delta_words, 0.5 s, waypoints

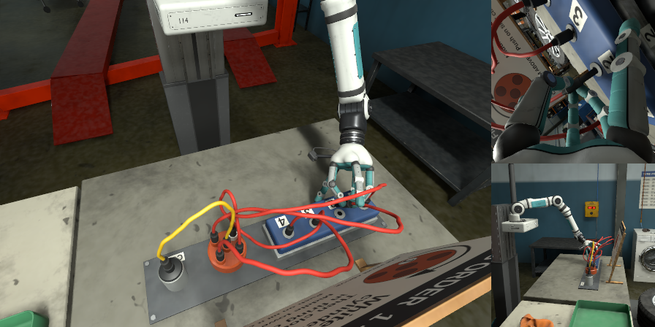R 270 510 324, -13 53 -84, 98 20 -2, 10, tips 0 -12 145, 98 -31 142, 8 10 145, -7 11 144, -90 -29 145. Base. Camera 637, 2 75 66, 100 -2 0

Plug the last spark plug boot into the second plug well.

R right 5 down 5 near 17 tipnear 1 cw 1 tipright 1 close 10t500521484i502499499m489483487r510484488l501501500 B500500500
